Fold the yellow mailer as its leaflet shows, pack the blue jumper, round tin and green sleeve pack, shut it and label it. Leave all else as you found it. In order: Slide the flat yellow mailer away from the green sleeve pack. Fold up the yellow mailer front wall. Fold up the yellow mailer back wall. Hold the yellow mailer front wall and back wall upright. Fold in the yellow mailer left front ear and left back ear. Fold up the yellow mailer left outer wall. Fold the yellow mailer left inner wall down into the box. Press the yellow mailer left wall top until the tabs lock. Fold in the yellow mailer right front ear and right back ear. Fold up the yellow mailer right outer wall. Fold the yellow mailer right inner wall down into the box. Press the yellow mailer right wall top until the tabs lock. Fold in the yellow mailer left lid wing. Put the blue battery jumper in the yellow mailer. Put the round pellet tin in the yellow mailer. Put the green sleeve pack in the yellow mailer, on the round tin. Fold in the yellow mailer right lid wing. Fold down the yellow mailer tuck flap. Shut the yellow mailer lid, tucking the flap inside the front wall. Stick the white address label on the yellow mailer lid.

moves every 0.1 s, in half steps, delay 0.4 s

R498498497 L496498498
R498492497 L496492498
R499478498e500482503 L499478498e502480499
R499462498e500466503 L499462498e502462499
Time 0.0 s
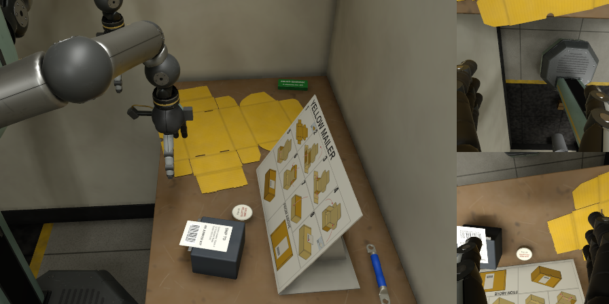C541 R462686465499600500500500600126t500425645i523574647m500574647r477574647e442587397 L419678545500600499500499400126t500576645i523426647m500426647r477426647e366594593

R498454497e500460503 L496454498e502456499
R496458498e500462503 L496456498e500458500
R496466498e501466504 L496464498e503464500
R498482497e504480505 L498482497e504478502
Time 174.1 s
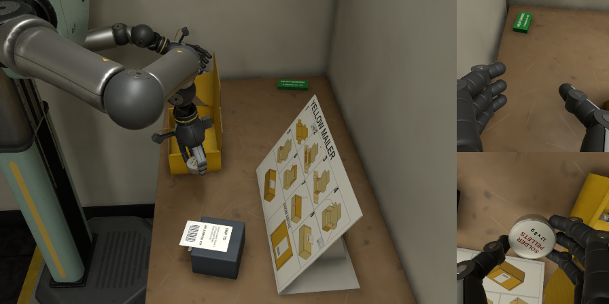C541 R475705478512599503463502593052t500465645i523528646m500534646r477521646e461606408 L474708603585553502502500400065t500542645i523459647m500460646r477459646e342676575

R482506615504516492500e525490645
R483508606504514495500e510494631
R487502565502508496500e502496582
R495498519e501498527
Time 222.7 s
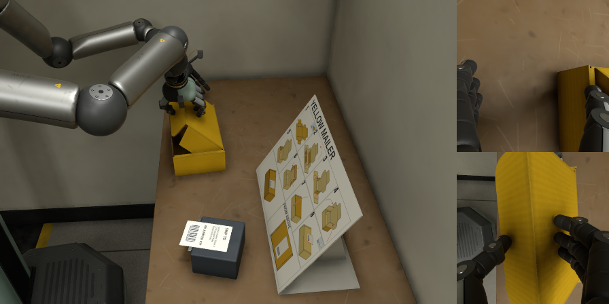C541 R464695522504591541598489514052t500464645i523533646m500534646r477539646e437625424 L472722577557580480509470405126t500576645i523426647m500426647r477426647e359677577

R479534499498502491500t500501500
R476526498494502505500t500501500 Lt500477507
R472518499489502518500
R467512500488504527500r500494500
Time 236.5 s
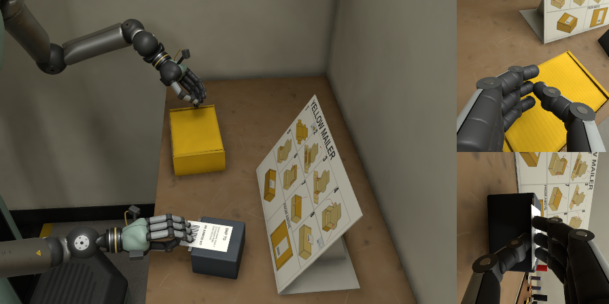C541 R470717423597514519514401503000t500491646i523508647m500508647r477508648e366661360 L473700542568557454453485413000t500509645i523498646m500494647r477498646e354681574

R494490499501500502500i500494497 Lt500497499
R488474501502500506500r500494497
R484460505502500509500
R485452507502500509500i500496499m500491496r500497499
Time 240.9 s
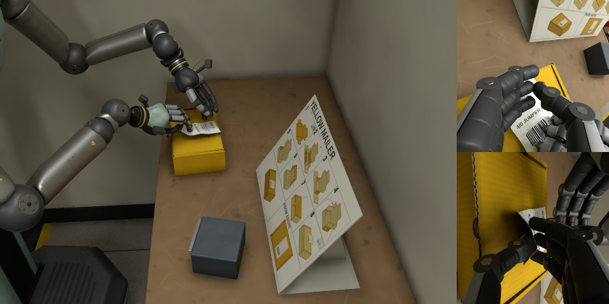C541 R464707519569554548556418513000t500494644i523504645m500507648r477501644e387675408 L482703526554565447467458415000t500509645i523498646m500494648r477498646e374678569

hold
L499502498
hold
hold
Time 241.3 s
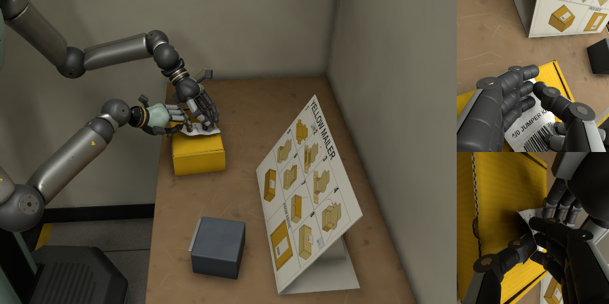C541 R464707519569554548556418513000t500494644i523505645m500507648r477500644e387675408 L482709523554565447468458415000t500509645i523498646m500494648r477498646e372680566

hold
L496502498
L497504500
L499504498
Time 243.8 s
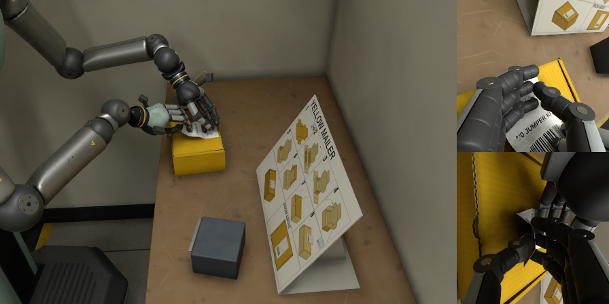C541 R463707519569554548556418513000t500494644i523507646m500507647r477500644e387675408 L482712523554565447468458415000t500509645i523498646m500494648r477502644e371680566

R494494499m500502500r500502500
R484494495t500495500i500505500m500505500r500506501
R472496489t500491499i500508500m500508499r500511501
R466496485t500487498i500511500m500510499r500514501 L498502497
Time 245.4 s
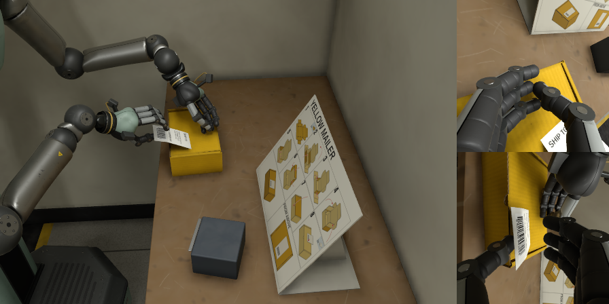C541 R445699505572550548551415513032t500471644i523521646m500521646r477521646e382673391 L482712523554565447468458415000t500509645i523498646m500494648r477505642e371680566

Rt500503500
Rt500502500 L498506497
hold
hold
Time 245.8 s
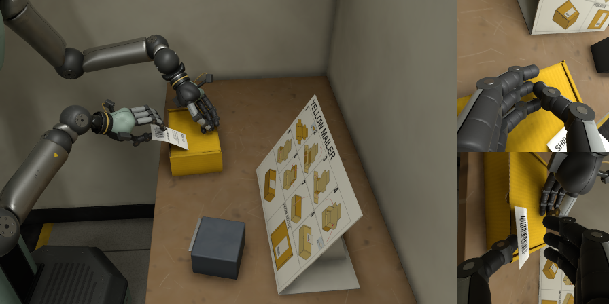C541 R444699504572550548551415513028t500476645i523521646m500521646r477521646e382673390 L482713523554565447468458415000t500509645i523498646m500494648r477506642e371680566

hold
R500484500 L497482500
R505470504t500499500 L494460505500500497500
R517476515502502499500 L489454521504502489500
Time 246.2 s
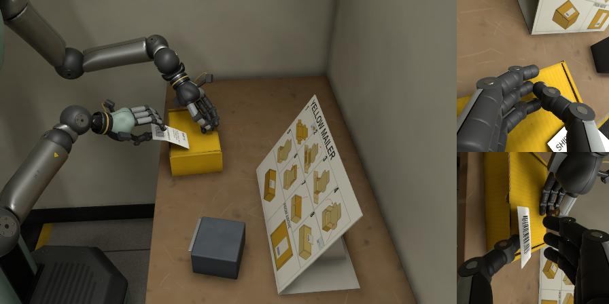C541 R444699504572550548551415513025t500478645i523521646m500521646r477521646e382673390 L482713523554565447468458415000t500509645i523498646m500494648r477506642e371680566

R528490524502504499500 L481464537508504481500
R535496529500504500500t500499500 L475470549510506477500
R536498530500504500500 L472474556512508473500
R537500529500504500500e522500541 L472478559514508472500
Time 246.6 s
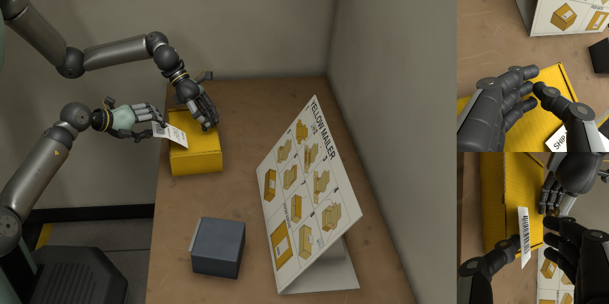C541 R445695505572550548551415513025t500478645i523521646m500521646r477521646e383673391 L482709524554565447467458415000t500509645i523498646m500494648r477499645e372680567

R537500529500504500500 L476480554512506476500
R539500528500504500500 L484486532506504485500
R535500526500504500500
R521500514
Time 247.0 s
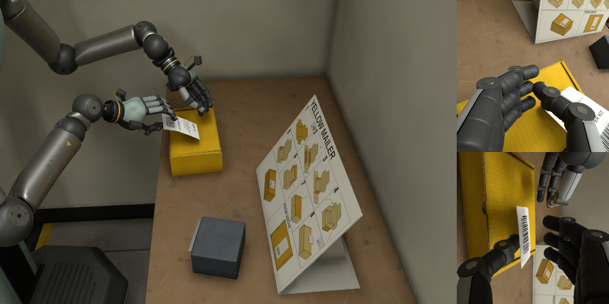C541 R453694511574550546551415511026t500477645i523521646m500521646r477521646e386674399 L477702535562560450458472414000t500509645i523498646m500494648r477498646e362680573

hold
hold
R494498499 L496498498
hold
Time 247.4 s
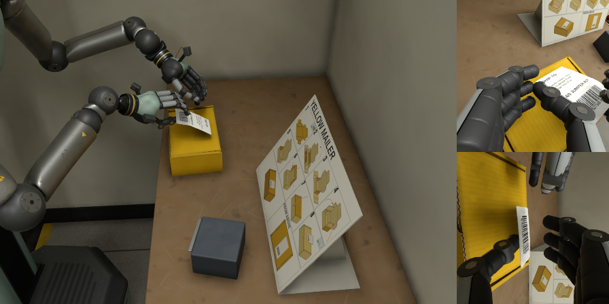C541 R461695518575550543551415510026t500477645i523521646m500521646r477521646e390673408 L474699542567555451452482414000t500509645i523498646m500494648r477498646e355680576

hold
hold
L499498496
hold
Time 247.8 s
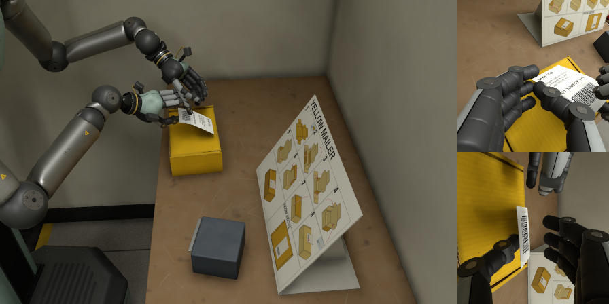C541 R462695519575550543551415510026t500477645i523521646m500521646r477521646e390673408 L474699542567555451452482414000t500509645i523498646m500494648r477498646e355680576

hold
hold
R494510499500502500500
R492520499500504500500 L498498497
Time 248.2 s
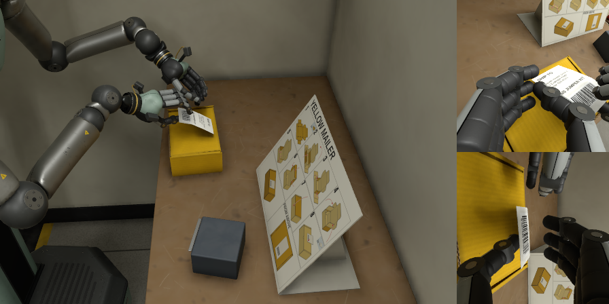C541 R462695519575550543551415510026t500477645i523521646m500521646r477521646e390673409 L474699542567555451452482414000t500509645i523498646m500494648r477498646e355680576

R490524497502506499500 L502498486501502504500
R490524497 L507498477500504507500
R490524497500502500500t500500499 L509500473500504510500
R489526496 L509500473500504510500
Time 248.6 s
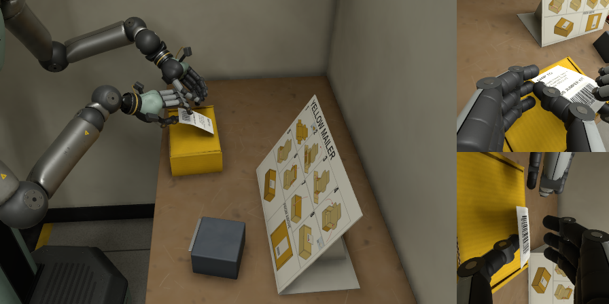C541 R462696519575550543551415509026t500477645i523521646m500521646r477521646e390673409 L474699542567555451452482414000t500509645i523498646m500494648r477498646e355680576

R488524497 L508498474500504510500
R489522498e498500501 L508498474500506510500
R492512499 L509500473500506510500
L508502471500504510500
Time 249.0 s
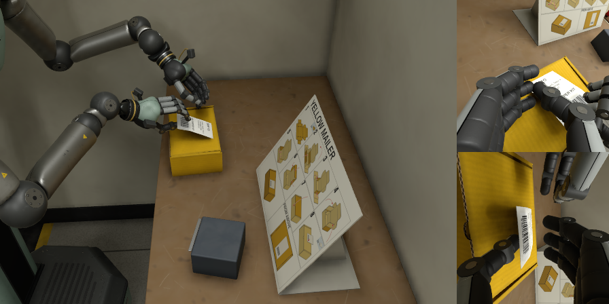C541 R460701519577550541551415508026t500477645i523521646m500521646r477521646e389674410 L476699538563558449451479415000t500509645i523498646m500494648r477498646e360679576

R498500497 L505504471500504507500
Rt500500501 L503508470499502506500
L501514469500502503500
L500520470
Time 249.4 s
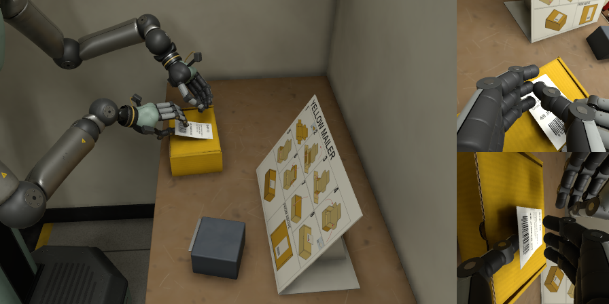C541 R459706519577550541551415508026t500477644i523521646m500521646r477521646e388675410 L478700533557563447450475417000t500509645i523498646m500494648r477498646e368677576

L498522474
L497524480
L497524487
L496524495
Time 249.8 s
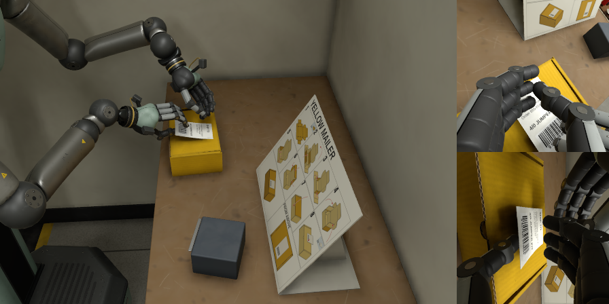C541 R459706518577550540552415508027t500477645i523521646m500521646r477521646e388675410 L480702526553565445450472418000t500509645i523498646m500494648r477498646e372677573

L497514500
hold
hold
hold
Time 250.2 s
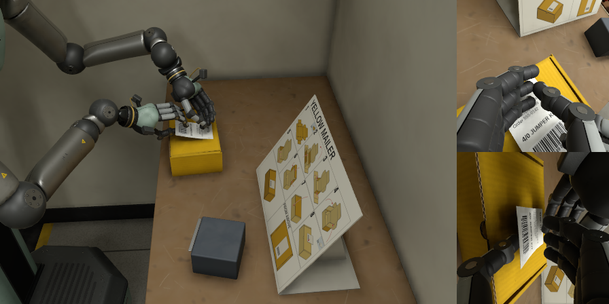C541 R459706518577550541552415508027t500477645i523521646m500521646r477521646e388675410 L480708522553565445449472418000t500509645i523498646m500494648r477498646e371679570

hold
L498496497
L499496496
hold
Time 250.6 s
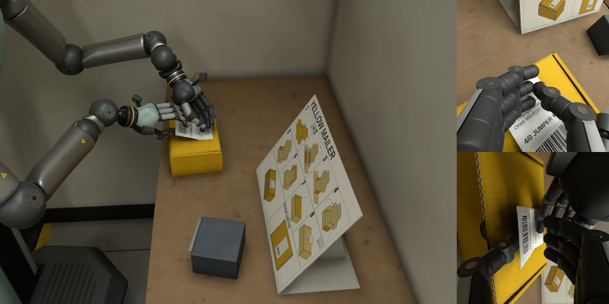C541 R459706518577550541552415508027t500477645i523521646m500521646r477521646e388675410 L480710522553565445449472418000t500509645i523498646m500494648r477498646e370679570

L499498498
hold
hold
L497500500
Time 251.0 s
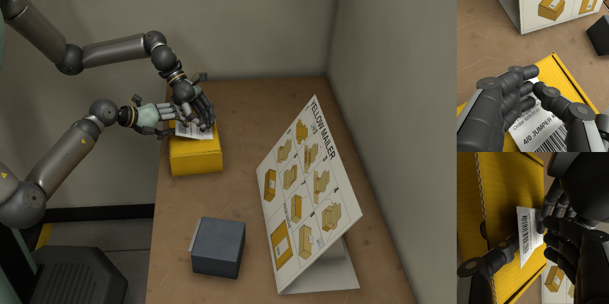C541 R459706518577550541552415508027t500477645i523521646m500521646r477521646e388675410 L480710522553565445450472418000t500509645i523498646m500494648r477498646e370679570

L499506498
L498512497
L498514497
L496514498
hold
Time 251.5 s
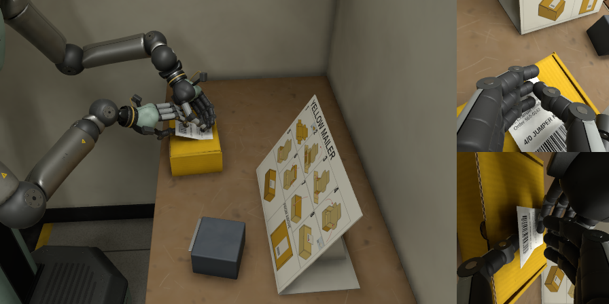C541 R459706518577550541552415508027t500477645i523521646m500521646r477521646e388675410 L480710522553565445449472418000t500509645i523498646m500494648r477498646e370679570

Rt500501499 L494512495
L494514495
hold
hold
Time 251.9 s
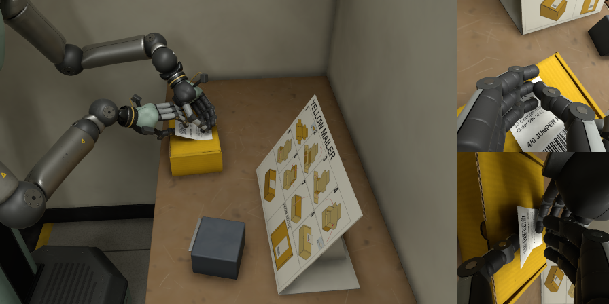C541 R459706518577550541551415508027t500477645i523521646m500521646r477521646e388675410 L480711523553565446450473418000t500509645i523498646m500494648r477502644e370679569

R492498499
R485500497 L492514493
R480500497
R480500497
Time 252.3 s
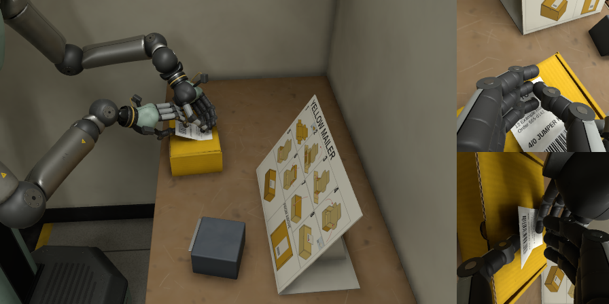C541 R459706518577550541551415508026t500478644i523521646m500521646r477521646e388675410 L481711523553565446450473418000t500509645i523498646m500494648r477503643e370679570

R480500497t500500501
R479500499 L496510495
R485498497
Rt500500499 L496512498
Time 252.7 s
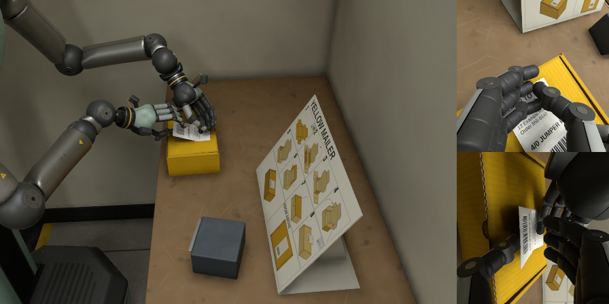C541 R457706518577550540551414507026t500477645i523521646m500521646r477521646e388675409 L480712522553565446449473418000t500509645i523498646m500494648r477507641e370679569

hold
Rt500501499 L496512498
L496512498
L496514498
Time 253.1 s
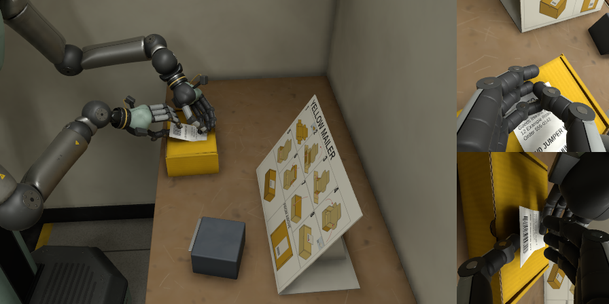C541 R454707518577550541551414508027t500477646i523521646m500521646r477521646e387675409 L480712522553565445449472418000t500509645i523498646m500494648r477509640e370679569

L496516498
hold
R499500498 L495518496
hold
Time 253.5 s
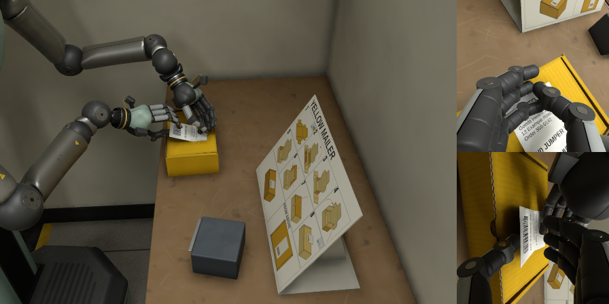C541 R454707518577550541551414508027t500477645i523521646m500521646r477521646e387675409 L480713522553565445450472418000t500509645i523498646m500494648r477510639e370679569

hold
L495518496
hold
hold
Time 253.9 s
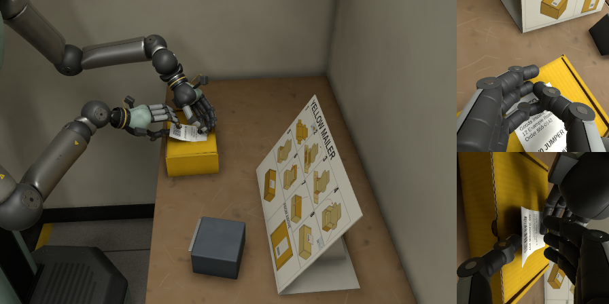C541 R454707518577550541551415508026t500477645i523521646m500521646r477521646e387675409 L480713522553565445450472418000t500509645i523498646m500494648r477511638e370679569

R503500500500500510500
R506500501499500521500 L492518496
R506500498497500525500
R506502498498500524500
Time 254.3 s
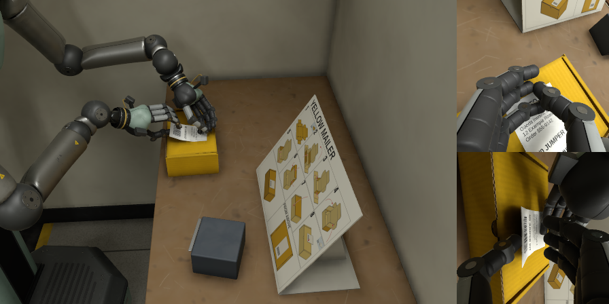C541 R454707518577550541551415508026t500477645i523521646m500521646r477521646e387675409 L480713522553565445450472418000t500509645i523498646m500494648r477511638e370679569

R506500498498500524500
R506502498498500524500
R507502500498500524500
R504502499498500524500
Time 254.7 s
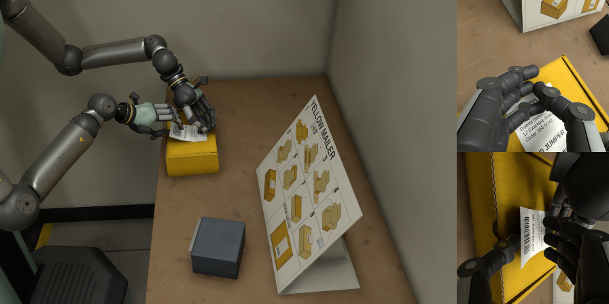C541 R455707518568561539564423509026t500477645i523521646m500521646r477521646e384677410 L480713522553565445450472418000t500509645i523498646m500494648r477511638e370679569

R498502497499498518500
R490502497498498511500
R488500497498500507500
R489500498499500506500
